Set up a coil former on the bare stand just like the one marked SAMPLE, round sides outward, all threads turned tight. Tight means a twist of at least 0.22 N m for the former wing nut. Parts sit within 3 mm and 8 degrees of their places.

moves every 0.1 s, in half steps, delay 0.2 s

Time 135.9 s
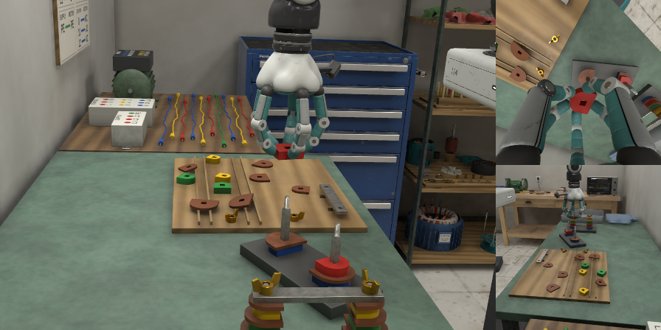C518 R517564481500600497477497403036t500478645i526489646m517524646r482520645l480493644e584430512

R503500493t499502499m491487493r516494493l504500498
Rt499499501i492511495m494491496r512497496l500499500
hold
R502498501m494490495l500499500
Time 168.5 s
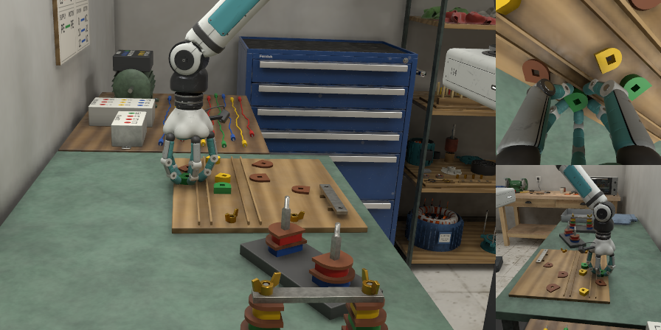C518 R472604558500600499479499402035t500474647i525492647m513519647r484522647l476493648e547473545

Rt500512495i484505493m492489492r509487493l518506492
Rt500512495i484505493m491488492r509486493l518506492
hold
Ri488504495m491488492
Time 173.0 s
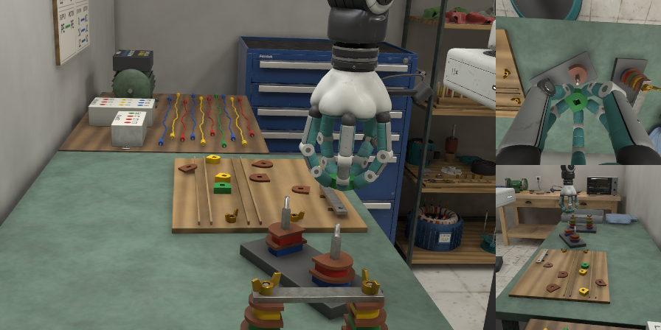C518 R535564448501600501427501431031t500475647i521493646m512517646r486520646l478493647e591432497

Rt499512494i491501496m490490492r506485492l518507490
hold
R501498504
hold
R501498504
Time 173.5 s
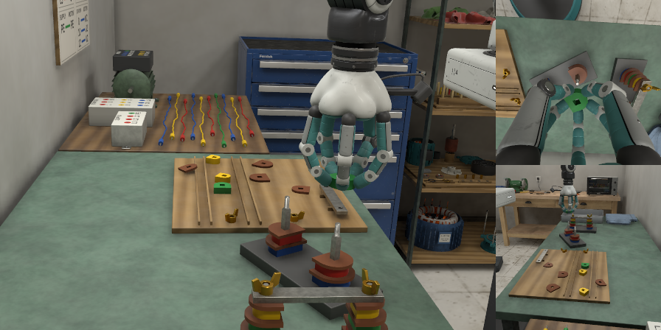C518 R535564448501600501427501431031t500475647i521493646m512517646r485520646l478493647e591432497

hold
Rt499512494m491490493
R502502501
R502516501502500500500
R503534503502498500500
R502542501t499512494i492500497
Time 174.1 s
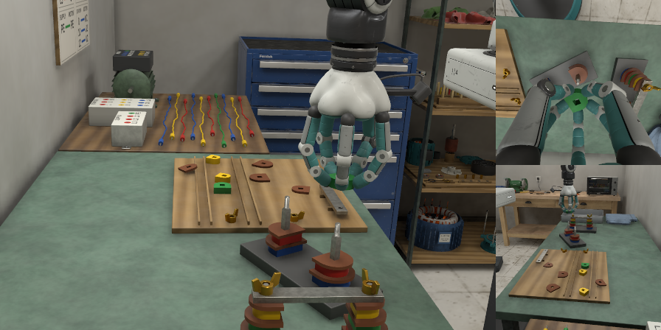C518 R535565448501600501427501431031t500475647i521493646m512517646r485520646l478493647e590432497

R502540501
R502534501
R503530503
R501524504
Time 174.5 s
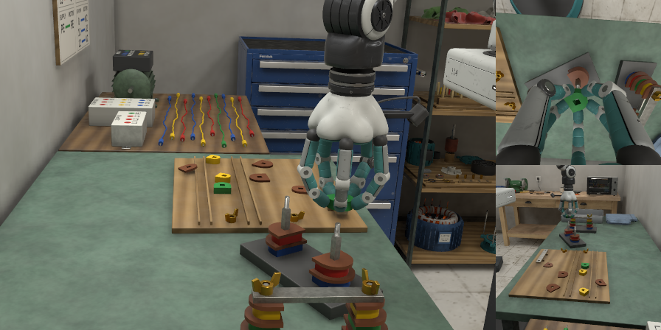C518 R535573448501600502428502431031t500475647i521493646m512517646r485520646l478493647e587436493

R500522502
R500520502
R502520501
R502520501
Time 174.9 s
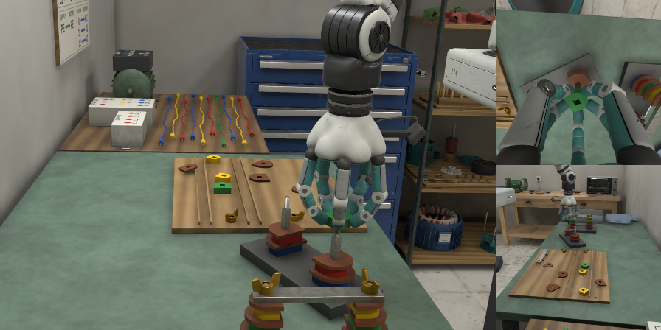C518 R535579448501600502428502431031t500475647i521493646m512517646r485520646l478493647e584439491

R502524501
R503534503
R503542503
R503532503
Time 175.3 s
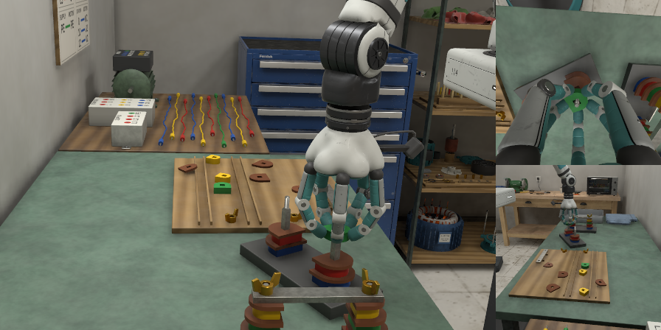C518 R535585448501600502428502431031t500475647i521493646m512517646r485520646l478493647e582442489

R503516503t499509496i494500498m494493496r505489495l514506493
R503504503t500503499i498500500m498497499r502496499l505502498
Rt500499500i501500500m500500499r499500500l500499500
Rm500500499l499500500
